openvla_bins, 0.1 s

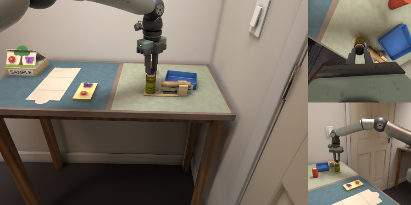R -11 -131 847, -3 84 54, 71 -36 60, 24. Base. Camera 466, 4 -84 -55

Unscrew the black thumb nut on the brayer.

128 128 128 130 92 105 0 128 128 128
